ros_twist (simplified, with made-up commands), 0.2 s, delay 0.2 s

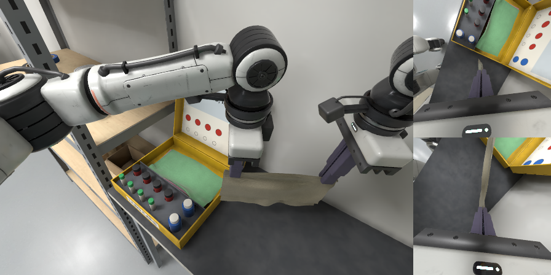R 434 -241 211, 14 -1 -99, 99 -4 14, 2. L 441 -44 211, 14 -1 -99, 99 -4 14, 2. Base. Head 3 41. Camera 154 5 557, 75 4 -66, 5 -100 0

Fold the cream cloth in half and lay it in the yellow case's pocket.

right_twist: {linear: {x: -0.002, y: -0.002, z: 0.000}, angular: {x: 0.00, y: 0.00, z: 0.00}}
right_gripper: {position: 0.000}
left_twist: {linear: {x: 0.000, y: 0.000, z: 0.000}, angular: {x: 0.00, y: 0.00, z: 0.00}}
left_gripper: {position: 0.001}
cmd_vel: {linear: {x: 0.000, y: 0.000}, angular: {z: -0.01}}
head: {pan: 0.00, tilt: 0.00}
